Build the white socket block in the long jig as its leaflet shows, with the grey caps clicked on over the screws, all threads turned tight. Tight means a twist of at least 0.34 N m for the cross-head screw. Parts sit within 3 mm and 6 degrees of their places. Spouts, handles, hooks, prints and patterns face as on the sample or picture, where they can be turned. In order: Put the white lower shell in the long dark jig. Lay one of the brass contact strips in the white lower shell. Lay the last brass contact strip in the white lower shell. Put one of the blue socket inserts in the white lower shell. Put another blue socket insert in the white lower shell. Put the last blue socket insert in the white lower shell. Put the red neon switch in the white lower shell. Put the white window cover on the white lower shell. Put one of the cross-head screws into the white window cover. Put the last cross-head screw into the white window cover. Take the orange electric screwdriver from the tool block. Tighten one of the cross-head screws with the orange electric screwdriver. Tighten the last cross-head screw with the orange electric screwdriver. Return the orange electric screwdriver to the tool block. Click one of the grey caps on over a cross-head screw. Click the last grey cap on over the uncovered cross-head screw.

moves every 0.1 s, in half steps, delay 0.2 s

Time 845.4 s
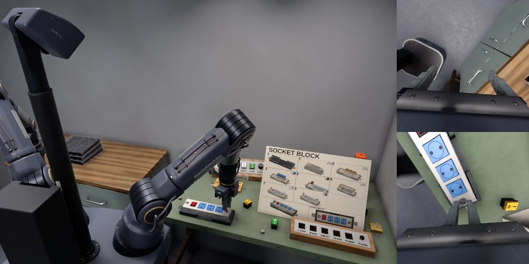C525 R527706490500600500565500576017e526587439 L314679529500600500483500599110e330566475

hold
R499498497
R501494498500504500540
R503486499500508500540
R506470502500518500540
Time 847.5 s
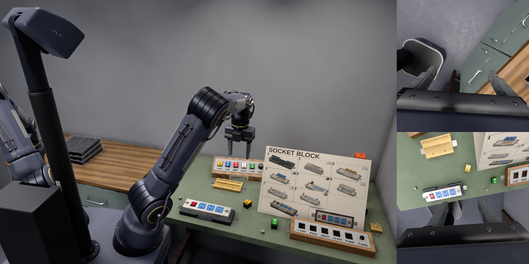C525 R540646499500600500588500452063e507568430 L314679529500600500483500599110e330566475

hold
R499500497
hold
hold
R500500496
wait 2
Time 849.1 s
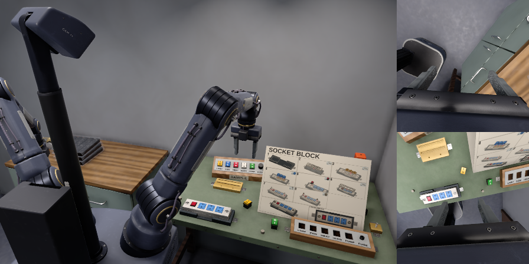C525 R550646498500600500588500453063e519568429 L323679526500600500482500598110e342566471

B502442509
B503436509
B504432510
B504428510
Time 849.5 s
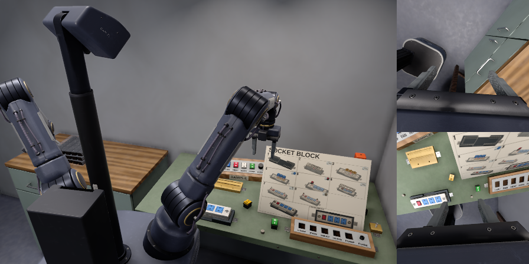C525 R570646497500600500589500455063e542568427 L342679520500600500480500598110e364566465

B503426511
B503423511
B504424511
B504425511
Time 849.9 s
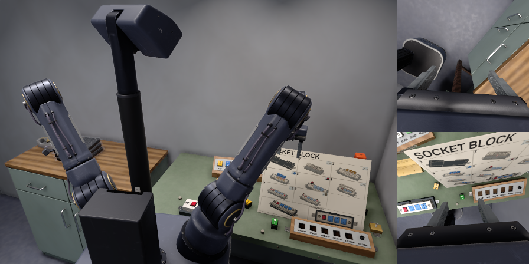C525 R596646496500600500591500458063e572568426 L369679512500600500477500597110e392566458

B503426511
B503428511
B503433510
B503436510
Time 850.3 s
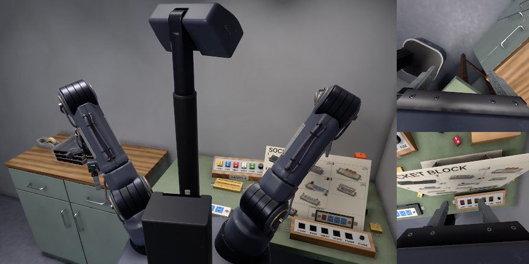C525 R625646497500600500592500461063e601568425 L396679505500600500474500596110e421566452

B503441509
B503446508
B502452507
B502460506
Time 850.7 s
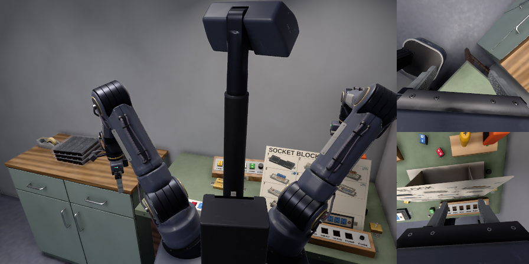C525 R648646497500600500593500463063e625568426 L419679500500600500471500596110e444566448

B501467505
B501475503
B500483502
B501491501
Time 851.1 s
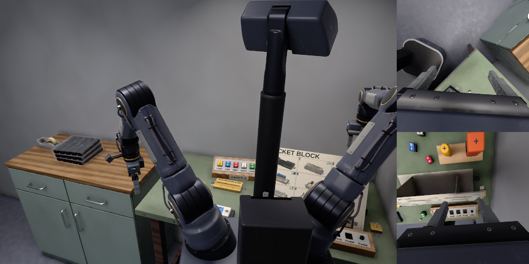C525 R662647498500600500594500465063e639568426 L434679497500600500470500595110e458566445

hold
hold
hold
hold
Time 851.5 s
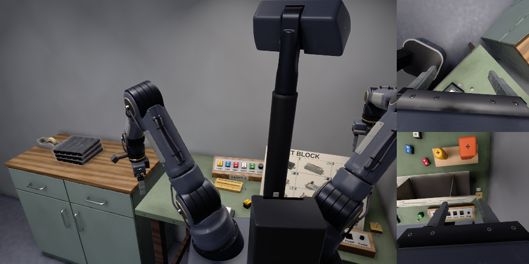C525 R665646499500600500594500465063e641568426 L437679497500600500469500595110e460566445

hold
hold
hold
R506506507
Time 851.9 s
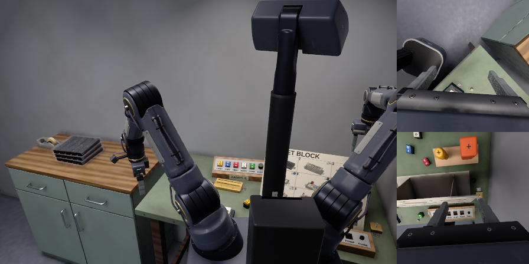C525 R665646499500600500594500465063e641568426 L437679497500600500469500595110e460566445

R512514518
R526528536
R538540552
R541546559
R541544559
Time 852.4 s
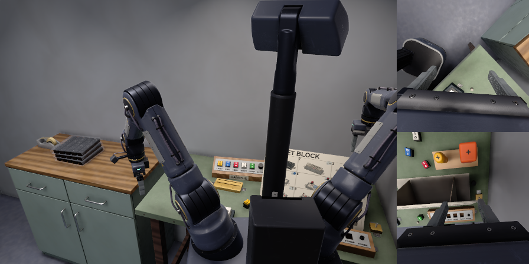C525 R669650504500600500594500465063e646573433 L437679497500600500469500595110e460566445

R532534545
R519522529
R509508510
hold
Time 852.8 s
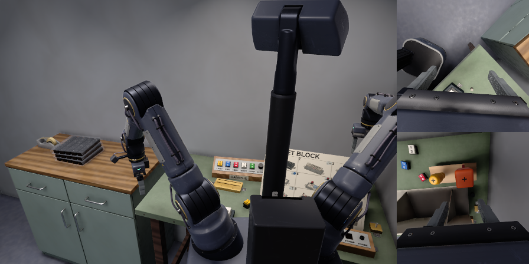C525 R676659515500600499594500465063e652581443 L437679497500600500469500595110e460566445

R501498498
hold
hold
hold
hold
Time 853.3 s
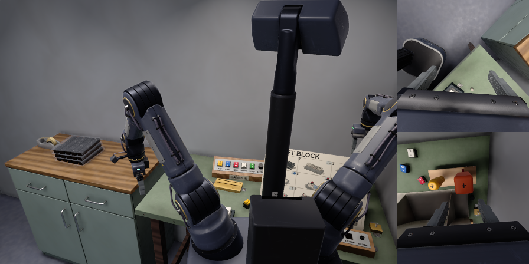C525 R677659516500600500594500465063e652582444 L437679497500600500469500595110e460566445

hold
hold
R501496498
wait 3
R502502505
R509506514
R516514530499500502500
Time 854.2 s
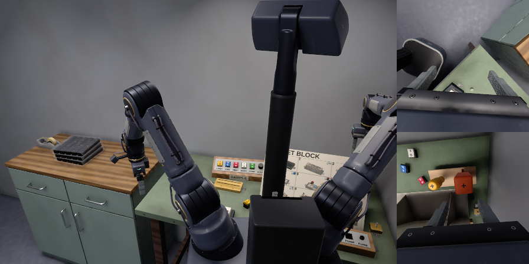C525 R677659516500600500594500465063e652582444 L437679497500600500469500595110e460566445

R521524539499502502500
R516542530
R509556514
R504560501
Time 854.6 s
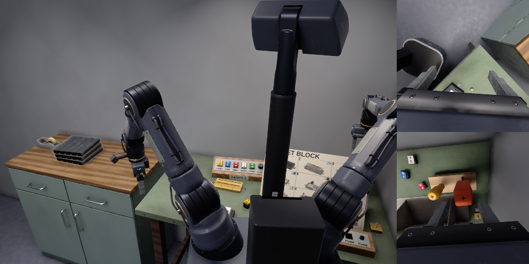C525 R680665523499600499593501464063e654589452 L437679497500600500469500595110e460566445

R501556498500500500500
R499544497
R498528499
R501512498
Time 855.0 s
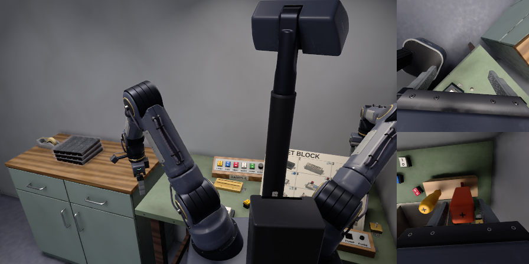C525 R681676524499600499593501464063e656593454 L437679497500600500469500595110e460566445

hold
R499498497
hold
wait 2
R499498497500500500469
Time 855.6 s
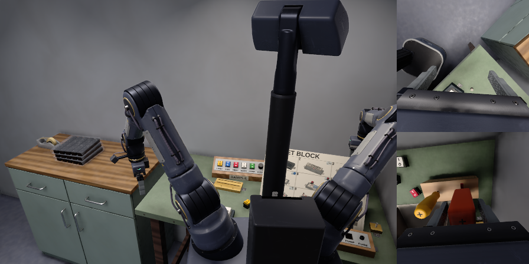C525 R681678524499600499593500464063e656594454 L437679497500600500469500595110e460566445

hold
hold
hold
hold
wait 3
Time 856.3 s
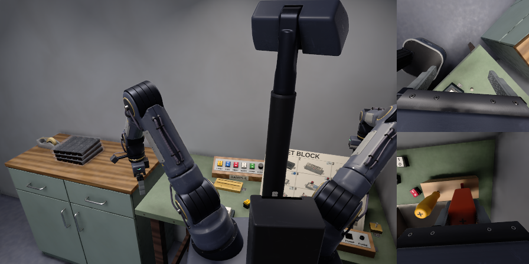C525 R681678524499600499593500464042e656594454 L437679497500600500469500595110e460566445

R500492500
R500480500e501500496
R500454500
R501424498
R499402497
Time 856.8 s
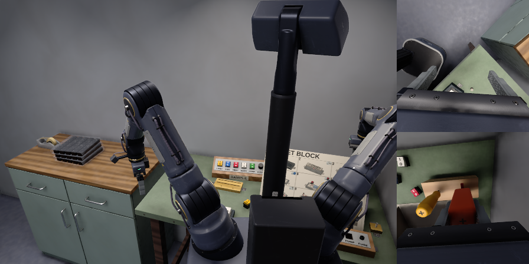C525 R681674524499600499593500464042e656593453 L437679497500600500469500595110e460566445

R498388499
R498382499
R498378499
R488384502
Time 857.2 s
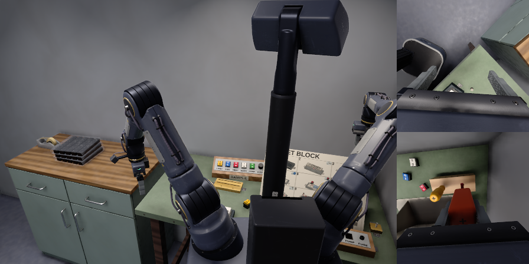C525 R681653524499600499593500464042e652587452 L437679497500600500469500595110e460566445

R471386508
R448404518500498500500
R426422524
R406444531500498500500
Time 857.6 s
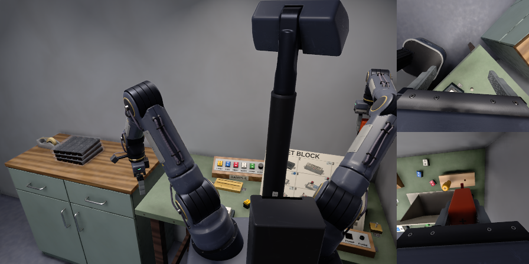C525 R676631526499600499594501465042e647584454 L437679497500600500469500595110e460566445

R399462533501498498500e468490520
R394476533500496500500e470494522
R390486538
R391494536
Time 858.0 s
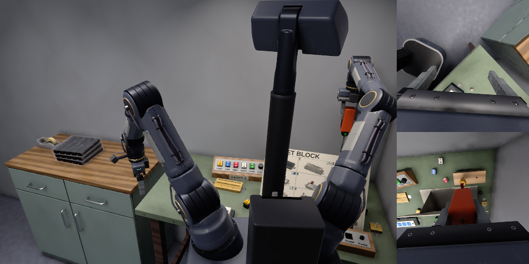C525 R655623533500600499594500467042e640581458 L437679497500600500469500595110e460566445

R392496534502496501500
R392496534
R393496537500496500500
R393498537
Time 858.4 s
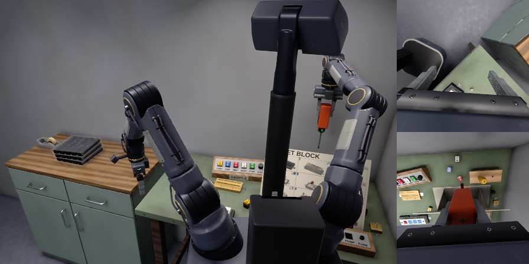C525 R633622541499600499595500469042e631581464 L437679497500600500469500595110e460566445

R391498536500498500500
R392498534502496501500
R389498531
R390502521
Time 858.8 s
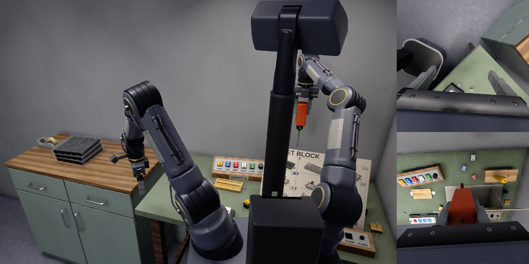C525 R611622549500600499596500470042e619584474 L436679497500600500469500595110e460566445

R387508513500498500500
R410508505
R452504500
hold
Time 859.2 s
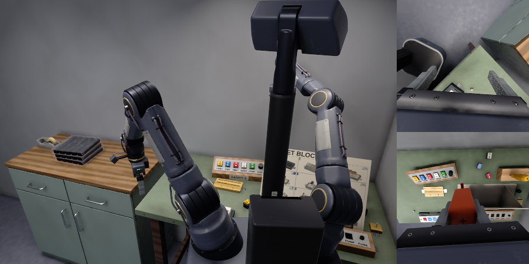C525 R589624552500600499596500472042e606587479 L436679497500600500469500595110e460566445

hold
R504496495502498501500
hold
hold
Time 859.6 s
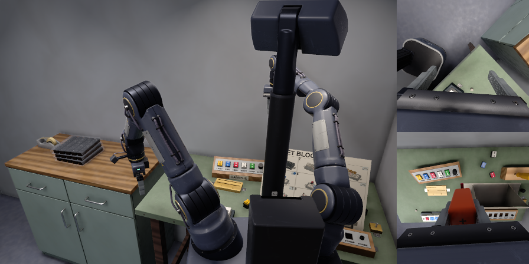C525 R587624552500600500596500472042e606587479 L436679497500600500469500595110e460566445

R503498497
hold
hold
R504498495
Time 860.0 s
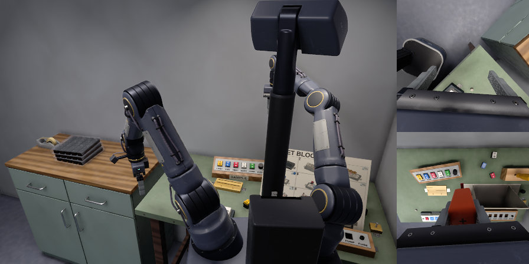C525 R588624552500600500596500473042e606586479 L436679497500600500469500595110e460566445

hold
R503498497
hold
hold
R458506492e487506506
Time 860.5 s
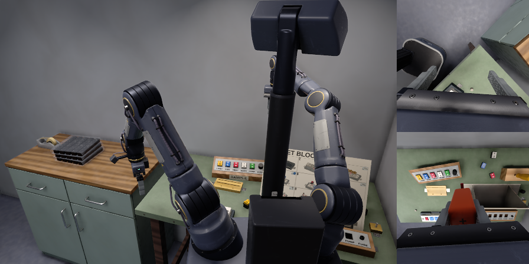C525 R588624552500600500596500473042e607586479 L436679497500600500469500595110e460566445

R413514487500498500500e471504508
R388522479500496500500e462500504
R388522473500496500500
R396526465
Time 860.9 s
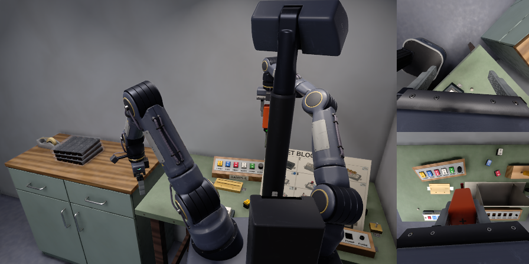C525 R574627551500600500597500474042e602586479 L436679497500600500469500595110e460566445

R397528461499498502500
R399530456500496500500
R399532451
R404532449502496501500
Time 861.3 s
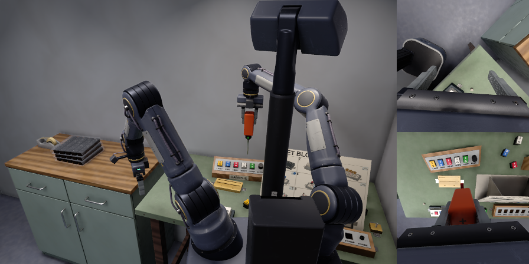C525 R552634543500600499597500476042e595585478 L436679497500600500469500595110e460566445

R405532447
R407532446499498502500
R406534443499498502500e456510502
R408534444500498500500e454512501
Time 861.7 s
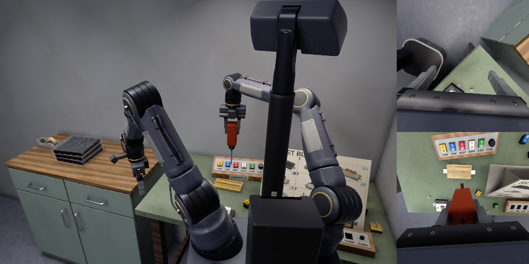C525 R532641533500600500597500478042e587584477 L436679497500600500469500595110e460566445

R408534444500496500500
R408534444
R406534443
R406532443502498501500
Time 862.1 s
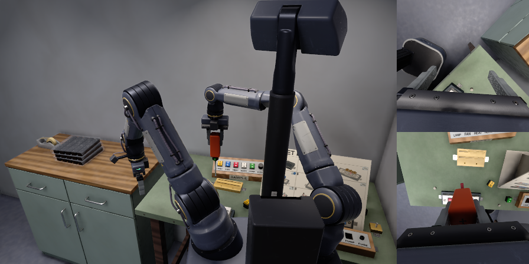C525 R513649522500600500598500480042e577587476 L436679497500600500469500595110e460566445

R406534443502496501500
R417530450
R426528453499498502500
R445518465
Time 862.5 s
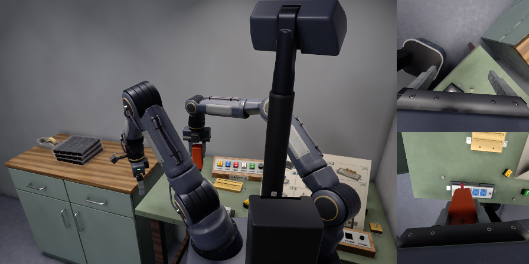C525 R494656511500600500598500481042e563591474 L436679497500600500469500595110e460566445

R467510476500498500500
R486502488
hold
hold
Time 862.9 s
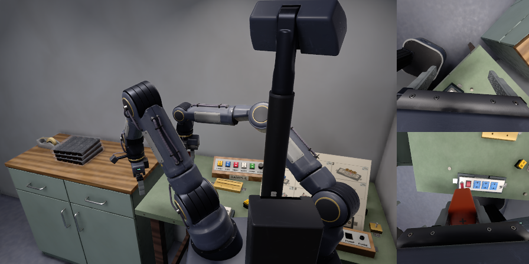C525 R485660506500600500598500482042e556594472 L436679497500600500469500595110e460566445

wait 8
R501504498
R499514497
R499526497
R499528497
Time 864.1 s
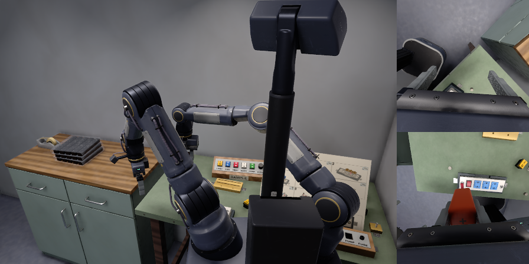C525 R485660506500600500598500482042e555595472 L436679497500600500469500595110e460566445

R501524498
R503518499e503512510
R503516497
R501514496
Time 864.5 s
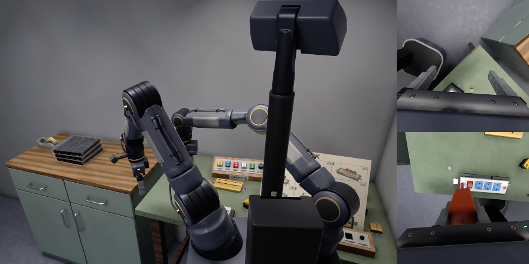C525 R484666506500600500598500482042e555597473 L436679497500600500469500595110e460566445

R501514496
R503510499
R501510496
hold
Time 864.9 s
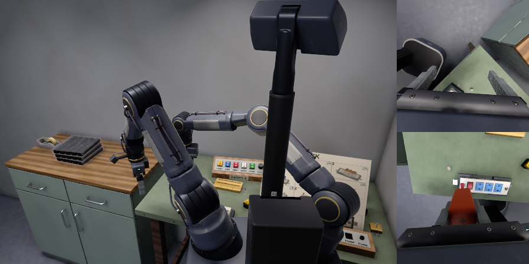C525 R484669506500600500598500482042e555598474 L436679497500600500469500595110e460566445

hold
hold
hold
hold
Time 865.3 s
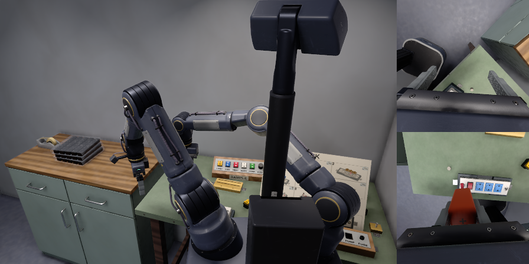C525 R484669506500600500598500482042e555598474 L436679497500600500469500595110e460566445

R501512498
hold
hold
hold
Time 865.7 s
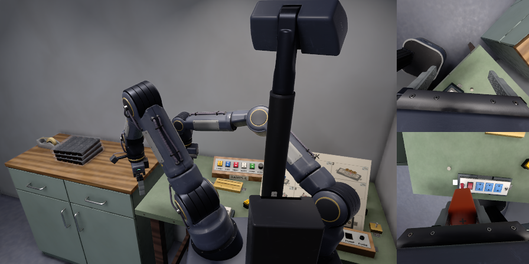C525 R484669506501600500598499482042e554598474 L436679497500600500469500595110e460566445

R503512497
hold
hold
R501512496
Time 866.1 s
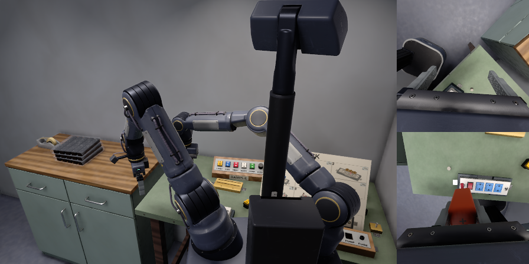C525 R484669506500600500598500482042e555598474 L436679497500600500469500595110e460566445

hold
hold
hold
R501512496
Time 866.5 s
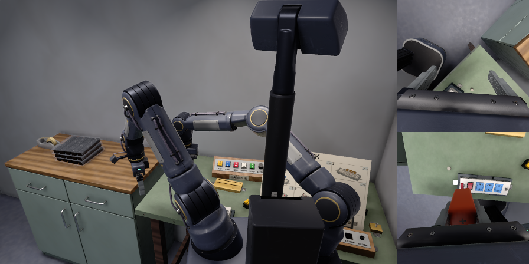C525 R484670506500600500598500482042e555598474 L436679497500600500469500595110e460566445

hold
R501512498
hold
R503512497
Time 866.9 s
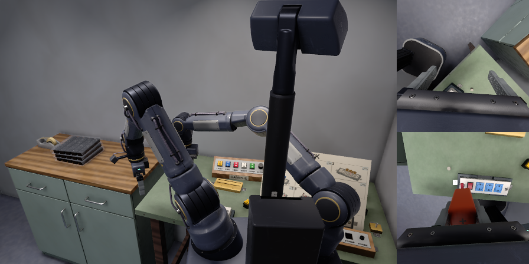C525 R484670506500600500598500482042e555598474 L436679497500600500469500595110e460566445

hold
hold
R501512498
hold
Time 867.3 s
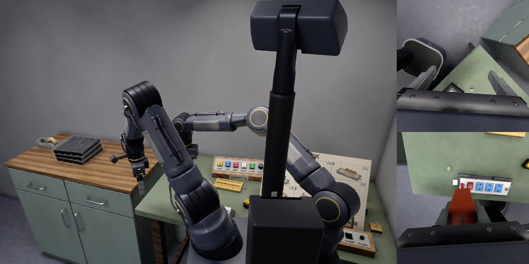C525 R484670506500600500598500482042e555598474 L436679497500600500469500595110e460566445

hold
hold
hold
hold
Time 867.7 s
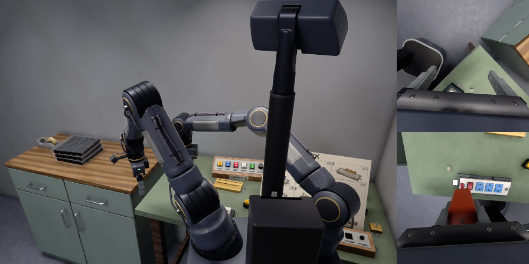C525 R484670506501600500598499482042e554599474 L436679497500600500469500595110e460566445

hold
hold
hold
hold
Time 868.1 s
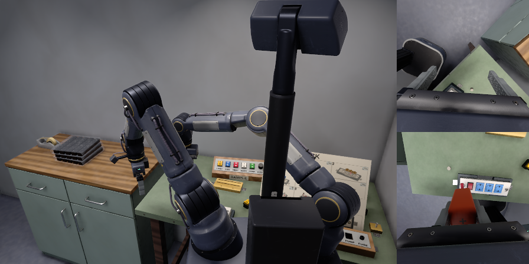C525 R484670506501600500599499483042e555599474 L436679497500600500469500595110e460566445

hold
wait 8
R503502497
R503498497
R503496497499498502500
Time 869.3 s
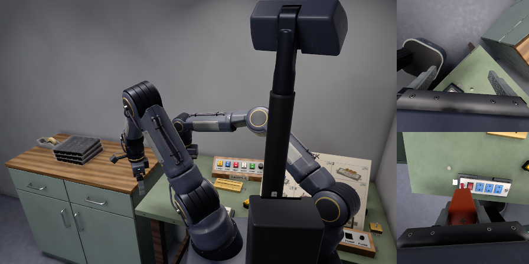C525 R484670506501600500599499485042e555598474 L436679497500600500469500595110e460566445

R501496496499488502500
R501494496499482502500
R501494496499480502500
R501486498499486502500
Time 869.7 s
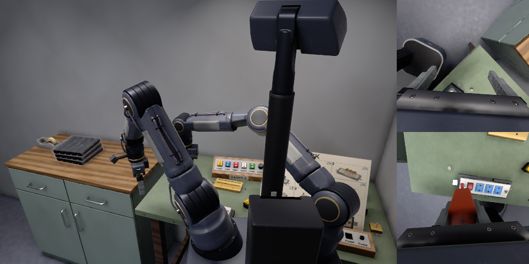C525 R485670506500600500599500490042e555598474 L436679497500600500469500595110e460566445

R501478498
R501464496
R501458496
R501460498
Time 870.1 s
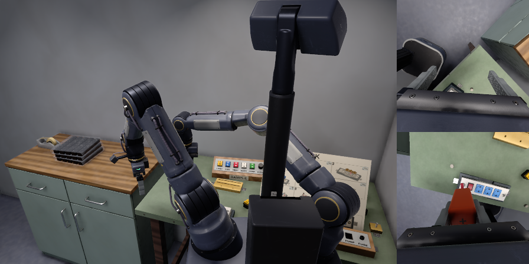C525 R484668506500600499600500498042e556597474 L436679497500600500469500595110e460566445

R503472499
R503484499
R503492497
hold
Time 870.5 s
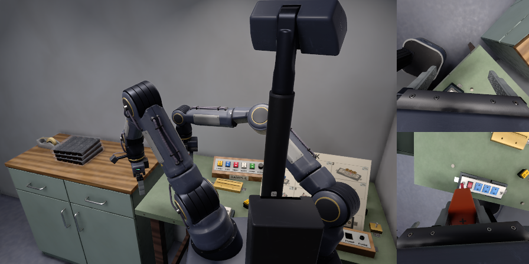C525 R484661506499600500600501498042e556596473 L436679497500600500469500595110e460566445

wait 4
R513496494
R526496489500502500500
R551494480500506500500
R572494471500508500500
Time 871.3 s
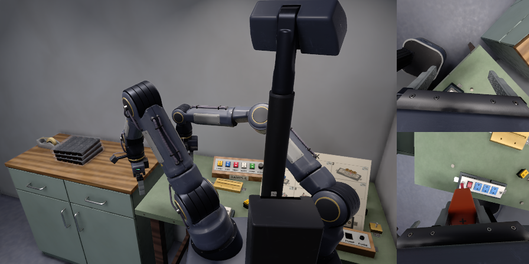C525 R486661506499600500600501498042e558594473 L436679497500600500469500595110e460566445

R591492465500510500500e587446498
R600492460500510500500e592448491
R605492458500510500500e595448484
R605494458498510499500
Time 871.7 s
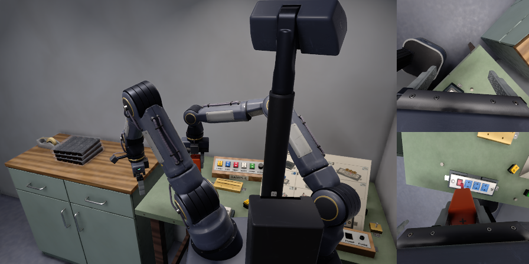C525 R501660500499600500600501492042e575582472 L436679497501600500469500595110e460566445

R595494462498510499500
R584494467498510499500
R562494475500508500500
R539496483
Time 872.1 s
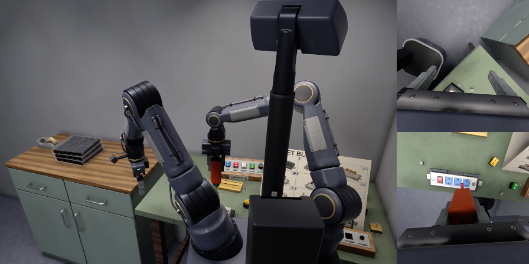C525 R521660493499600500599501485042e592573466 L436679497501600500469500595110e460566445

R518496492
hold
hold
hold
